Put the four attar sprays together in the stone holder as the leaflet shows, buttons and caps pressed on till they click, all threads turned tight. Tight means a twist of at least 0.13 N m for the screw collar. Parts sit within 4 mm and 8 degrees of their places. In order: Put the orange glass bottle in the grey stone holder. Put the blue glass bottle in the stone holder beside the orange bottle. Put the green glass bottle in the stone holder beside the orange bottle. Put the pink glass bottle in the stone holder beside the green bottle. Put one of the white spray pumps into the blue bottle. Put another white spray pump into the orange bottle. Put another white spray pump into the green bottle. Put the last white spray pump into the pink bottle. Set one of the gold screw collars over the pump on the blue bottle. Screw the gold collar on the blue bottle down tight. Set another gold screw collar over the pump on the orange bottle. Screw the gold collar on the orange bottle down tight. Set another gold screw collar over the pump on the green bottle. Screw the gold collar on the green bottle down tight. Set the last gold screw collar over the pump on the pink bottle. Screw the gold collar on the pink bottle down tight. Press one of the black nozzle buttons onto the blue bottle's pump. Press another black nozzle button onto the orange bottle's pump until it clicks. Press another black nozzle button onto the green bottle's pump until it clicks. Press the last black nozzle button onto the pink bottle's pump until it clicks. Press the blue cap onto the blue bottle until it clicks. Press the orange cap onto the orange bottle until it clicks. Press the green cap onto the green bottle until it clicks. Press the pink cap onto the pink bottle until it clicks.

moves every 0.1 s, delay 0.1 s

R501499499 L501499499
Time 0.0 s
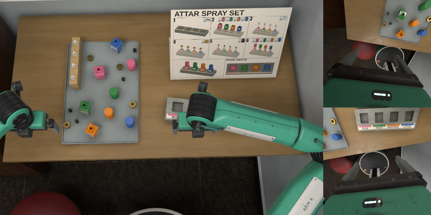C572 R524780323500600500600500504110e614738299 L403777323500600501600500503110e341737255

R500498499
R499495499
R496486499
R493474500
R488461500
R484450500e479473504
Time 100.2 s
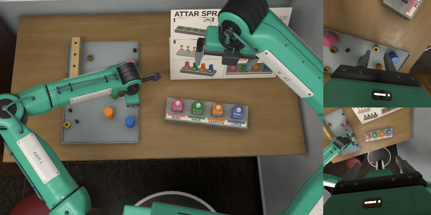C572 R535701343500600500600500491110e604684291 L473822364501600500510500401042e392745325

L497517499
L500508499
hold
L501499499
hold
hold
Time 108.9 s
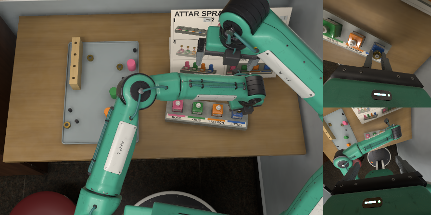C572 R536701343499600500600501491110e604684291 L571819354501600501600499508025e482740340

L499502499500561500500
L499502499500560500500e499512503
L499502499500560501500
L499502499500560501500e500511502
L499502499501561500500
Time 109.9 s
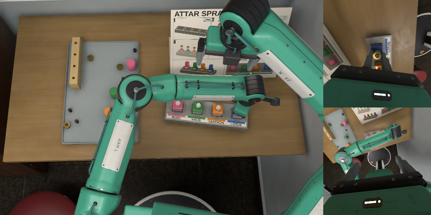C572 R536701343499600500600501491110e603684291 L571819354500600501449501414025e479750343

L499502499500560500500e500508501
L499502499500560500500
L499502498500561500500e501508501
L499502498500561500500
L499502498500561500500e500505500
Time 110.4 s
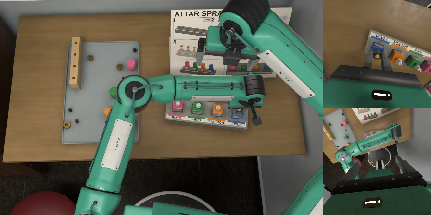C572 R536701343499600500600501491110e604684291 L571819354501600501400501505025e479753343

L499502499500559500500
L499502499500551501500
L499502499500539500500
L499502499500523500500e500501500
L498502499500509500510
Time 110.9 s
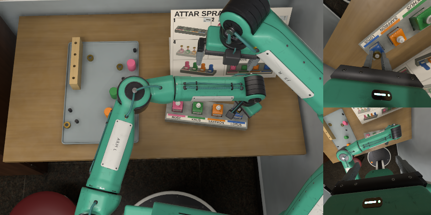C572 R536701343499600500600501491110e603685291 L571819354501600501446500584025e479756343

hold
L499500499
hold
hold
hold
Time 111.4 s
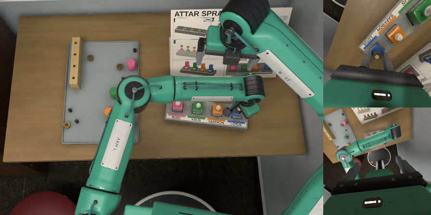C572 R536701344499600500600501491110e603685291 L571820354501600500453500588035e479755343

hold
L499499500500486500500
L500498499500471500500
L500497499500457500500
L500497499501448500500e502495499
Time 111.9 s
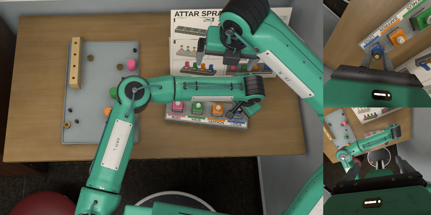C572 R536701343499600500600501491110e603685291 L571820354500600500436500577035e479755343

L499498499501444500500
L499499499500443499500e501496500
L499500499500443499500
L499499500500443500500e502496499
L499499499500443500500
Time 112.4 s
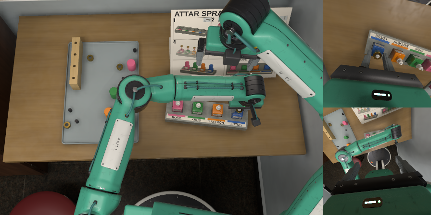C572 R536701343499600500600501491110e604684291 L571819354501600501401501488035e479752343

L499499499500443499500e502494499
L499499499500443499500
L499498499500443500500
L499499499500443500500e503494498
L500499499500443500500
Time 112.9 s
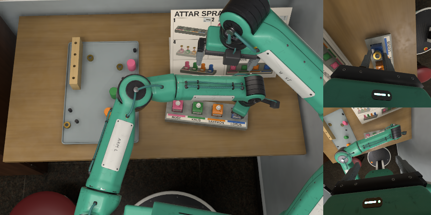C572 R536701343499600500600501491110e604684291 L571819354501600501460501408035e479750343

L500499499500443499500
L499499499500443499500e502494499
L498499499500443500500
L499498499500443500500e503493498
L499500499500443499500e503492498
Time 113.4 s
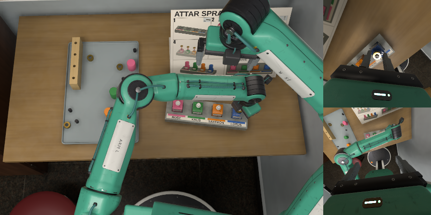C572 R536701343499600500600501491110e603684291 L571819354500600501559500419035e481745342

L499499499500443499500
L499499499500443500500
L499498499500443500500e504492497
L499499499500443499500
L499499499500443499500e504489496
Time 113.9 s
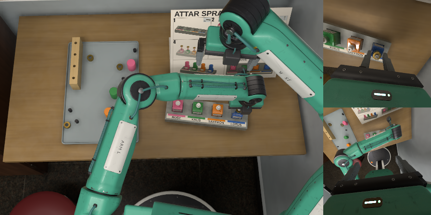C572 R536701343499600500600501491110e604684291 L571819354500600501599500510035e482741340

L500499499500443499500
L500499499501445500500
L499499499500452500500e505492496
L499499500500463500500
L499499500500479500500
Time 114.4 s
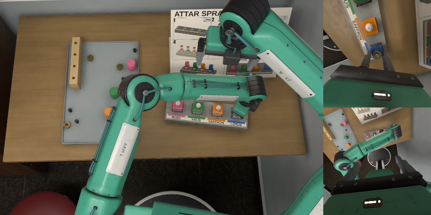C572 R536701343499600500600501491110e604684291 L571820354500600501546499589035e484735338

L499499499500493500479
hold
hold
hold
L499499499500502499500
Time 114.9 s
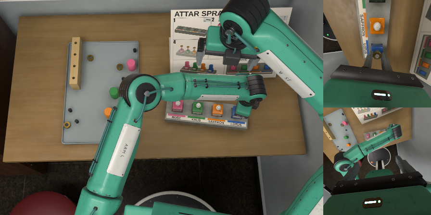C572 R536701343499600500600501491110e603684291 L571820354500600500529500596025e485734338

L499499499500514500500
L499499499500528500500e499506502
L499499499500542500500
L499499499500552500500
L499499499500556500500e496513505
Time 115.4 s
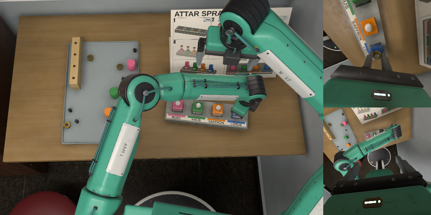C572 R536701343499600500600501491110e603684291 L571820354500600501562499579025e484736338

L499499500500556500500
L499499499500557500500
L499499499500557500500e498513504
L499499500500557500500
L499499500500557500500e499509502
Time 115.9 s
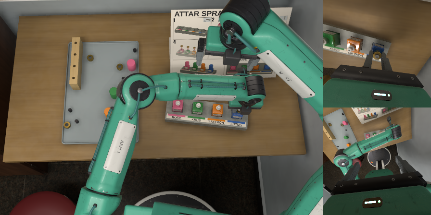C572 R536701343499600500600501491110e604684291 L571820354501600500599499488025e481742341

L499499499501557500500
L500499499501557500500
L500499499501557501500e500508501
L500499500500557500500
L499500499500557500500e499509502
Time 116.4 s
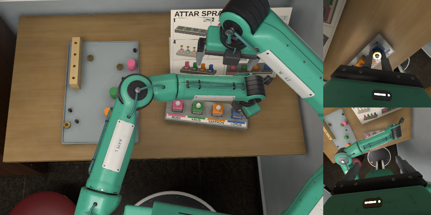C572 R536701343499600500600501491110e603684291 L571820354500600501539501408025e480747342

L499500499500557500500
L499500499501557500500e500505501
L500500499501557500500
L500500499501557500500
L500500499500557500500e500508501
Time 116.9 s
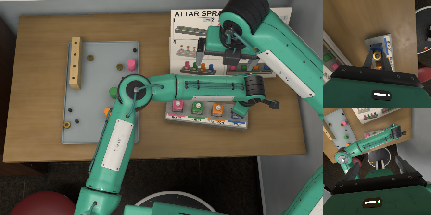C572 R536701343499600500600501491110e604684291 L571820354501600501441501419025e479750343

L499500499500557500500
L500500499500557500500e500504500
L500500499501557500500
L499500499501557500500
L499500499500557500500e500507501
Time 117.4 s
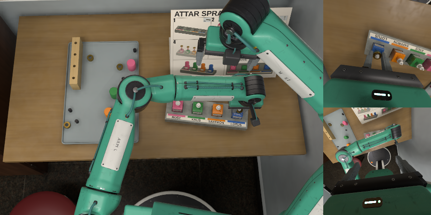C572 R536701343499600500600501491110e603684291 L571820354500600501401500510025e479753343

L499500499500556500500
L499500499500548500500
L499500499500537500500e501502500
L499500499500521500500
L499500499500508500510
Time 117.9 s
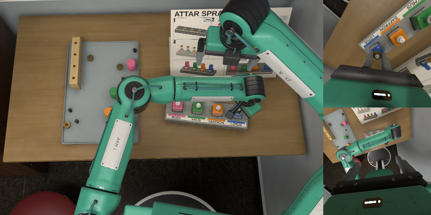C572 R536701343499600500600501491110e604684291 L571820354501600501446500584025e479755343

hold
hold
hold
hold
hold
L499498499500486500500
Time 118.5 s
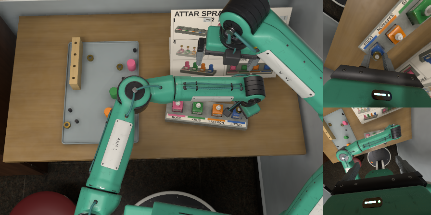C572 R536701343499600500600501491110e603684291 L571820354501600501453500588035e479755343

L499498499500471500500
L500498499500457500500
L500498499500448500500e502496499
L499498499500444500500
L499498499501443500500e501495499
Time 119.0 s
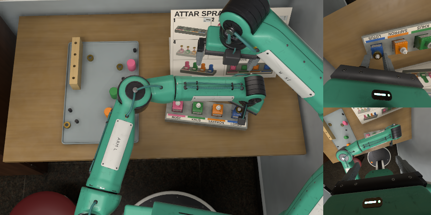C572 R536701343499600500600501491110e604684291 L571820354500600500404500529035e479754343

L499499499500443500500
L500499499500443499500e502494499
L499499499500443499500
L499498499501443500500
L499499499500443500500e502496499
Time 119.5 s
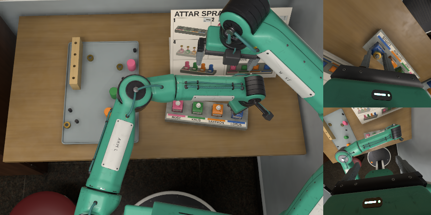C572 R536701343499600500600501491110e603684291 L571820354501600501420501440035e479751343

L500499499500443500500
L499499499500443500500e502496499
L499499499500443500500
L499499499500443499500e502492498
L499499499500443499500
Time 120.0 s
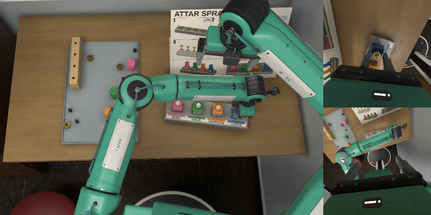C572 R536701343499600500600501491110e604684291 L571820354500600501511501401035e480749342

L499498499500443500500
L499499499500443500500e503493498
L499499500500443500500
L499499500500443499500
L499499499501443499500e503493498
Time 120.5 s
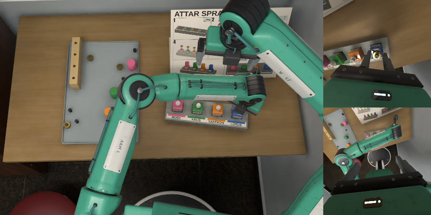C572 R536701343499600500600501491110e603684291 L571820354500600500591500459035e481744341

L499499499501443500500
L500498499500443500500e505490496
L499500499500443499500
L499499499500443499500e504489496
L498499498500445499500
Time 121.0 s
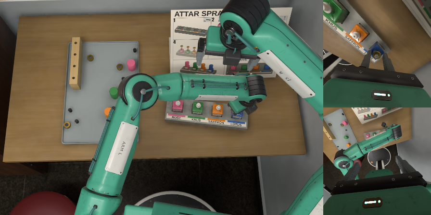C572 R536701343499600500600501491110e604684291 L571820354500600501575500567035e483738339

L499498499500452500500
L499499499500463500500e506493496
L500499499500479500500
L500499500501493500479
L499499499
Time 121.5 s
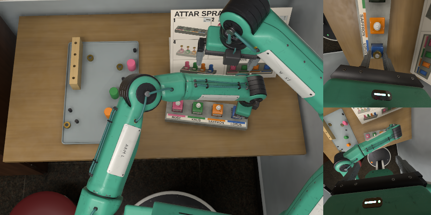C572 R536701343499600500600501491110e604684291 L571820354500600500529500596035e485734337

hold
hold
L499499499500502500500
L499499499500514500500
L499499499500528500500
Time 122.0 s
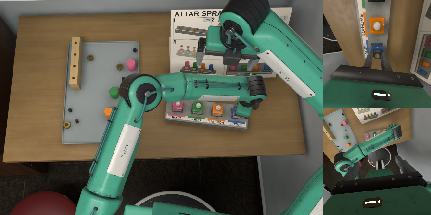C572 R536701343499600500600501491110e604684291 L571820354500600501536499593025e485734338

L499499499499542500500
L499499499499552500500e496513505
L499499499500556500500
L499499499500557500500
L499499500500557500500e497513504
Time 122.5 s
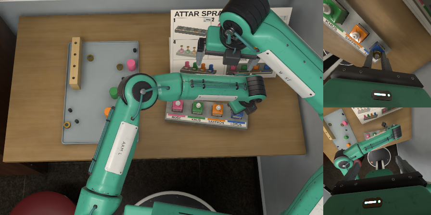C572 R536701343499600500600501491110e604684291 L571820354500600501592499538025e483739340

L499499500500557500500
L499500500500557500500e499511503
L499500499500557500500
L499500499500557500500e499509502
L500500499500557500500
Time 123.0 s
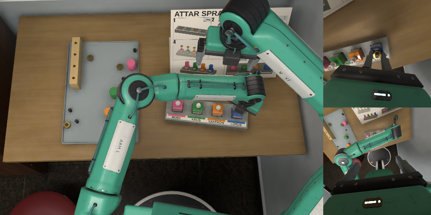C572 R536701343499600500600501491110e604684291 L571820354501600500580500440025e481745342

L500500499500557501500
L500500499500557500500e500510502
L500500499500557500500
L500500499500557500500e499508501
L500500499500557500500
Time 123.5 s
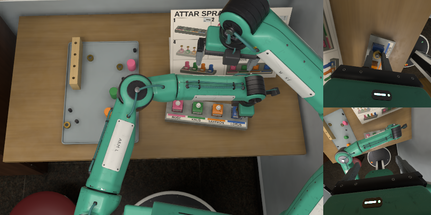C572 R535701343499600500600501491110e604684291 L571820354500600500488500401025e480749342

L500500499500557500500e499508501
L500500498500557499500
L500500498500557499500e499505501
L500500498500557500500
L500500499500557500500
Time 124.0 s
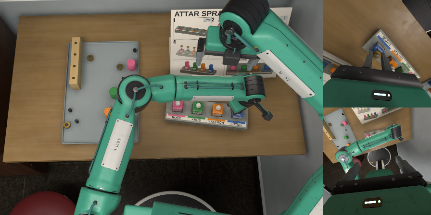C572 R535701343499600500600501491110e604684291 L571820354501600500408501460025e479752343

L499500499500557500500e500507501
L499500499500557500500
L499500499500557500500e500503500
L499500499500555500500
L499500499500548500500
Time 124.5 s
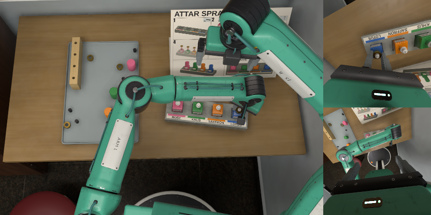C572 R536701343499600500600501491110e604684291 L571820354500600500419500559025e479754343

L499500499500537500500
L499500499500521500500
L499500499500508500510
hold
hold
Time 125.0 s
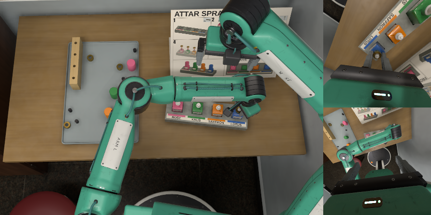C572 R536701343499600500600501491110e603684291 L571820354500600500453500588035e479756343

hold
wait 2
L499499499500485500500e500495499
L498499499501468500500
L498498499501454500500
L499498500500445499500e499497500
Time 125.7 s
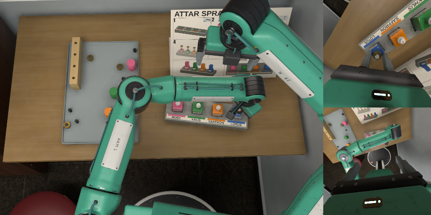C572 R536701343499600500600501491110e603685291 L571820354500600501435500576035e479755343

L499499499500440499500
L499499499500439500500
L499499499500439500500e502496499
L499499499500439499500
L499499499500439499500e501494499
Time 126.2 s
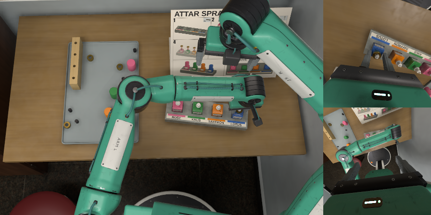C572 R536701343499600500600501491110e603684291 L571820354500600501402500479035e479753343

L499499499500439500500
L500498499500439500500
L499499499500439500500e502495499
L499500499500439500500
L499499499500439499500e502493499
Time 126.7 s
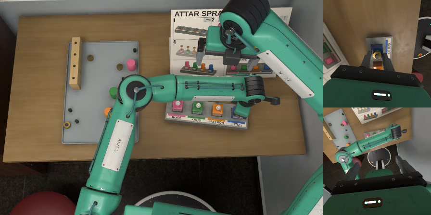C572 R536701343499600500600501491110e603684291 L571820354500600501486501401035e480749343

L500499499500439499500
L499498500500439500500e503493498
L499499499500439500500
L499499499500440499500e502492498
L499499499500449499500
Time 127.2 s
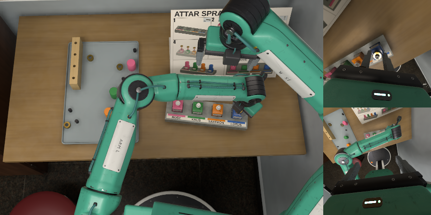C572 R536701343499600500600501491110e604684291 L571820354500600501576500435035e481746342

L499498499500460500500
L499499499500477500500
L499499499500492500479
hold
hold
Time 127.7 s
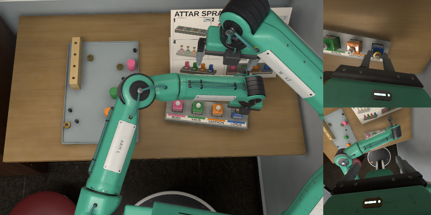C572 R536701343499600500600501491110e603684291 L571820354500600501599500489034e481743341

hold
L499499500501503500500
L499499499500515500500e500501500
L499499499500530500500
L499499499500545500500
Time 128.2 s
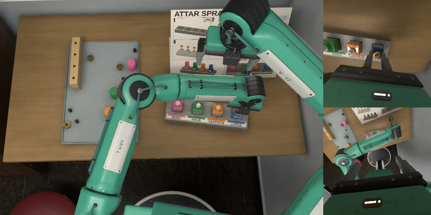C572 R536701343499600500600501491110e603684291 L571820354500600501598500480025e481743341

L499499499500555500500e498509502
L499499499500560500500
L500499499500561500500
L499500499500561501500e500511502
L499500499500561501500
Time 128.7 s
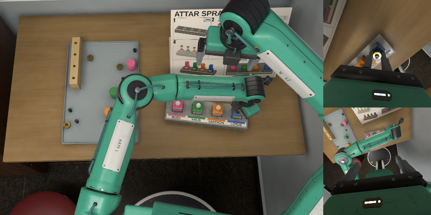C572 R536701343499600500600501491110e603684291 L571820354501600501539501408025e480748342

L499499499500561501500e500507501
L499499499500561500500
L499500499500561500500e500506501
L499500498500561501500
L499500499500561501500
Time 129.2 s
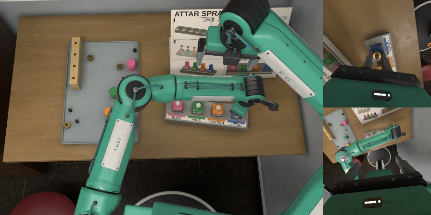C572 R536701343499600500600501491110e604684291 L571820354501600501434501424025e479751343

L499500499500561501500e500506500
L499500499500561500500
L499500499500562501500e500504500
L499499499500562501500
L499499499500560500500
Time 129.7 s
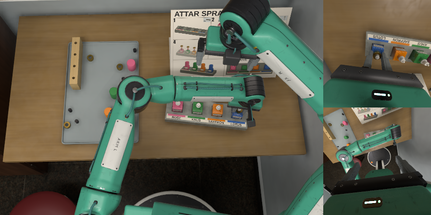C572 R536701343499600500600501491110e603685291 L571821354500600501403500525026e479754343

L499500499500552500500e499504500
Re499501502 L499500499500541500500
L499500499500524500500
L500499499500509500510
L500499499500502500509
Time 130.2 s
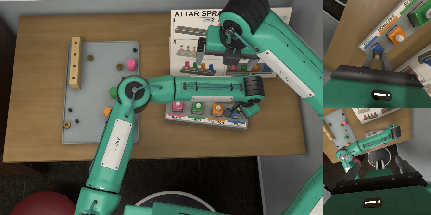C572 R536701343499600500600501491110e603684291 L571821354501600501451500587026e479755343

hold
hold
hold
hold
L499499499501486500500
L499499500501470500500
